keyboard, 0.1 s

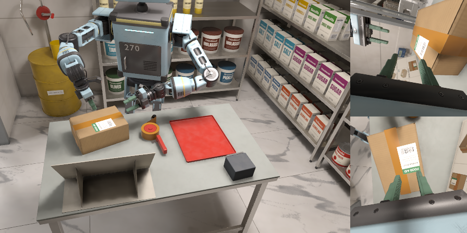R -369 860 1162, 23 96 13, 52 -1 -85, 36. L -208 922 1257, -83 21 -51, 19 98 10, 50. Base. Camera 1124, 4 61 79, 100 -6 0

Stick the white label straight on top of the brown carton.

L> d8 r9 w7 z10
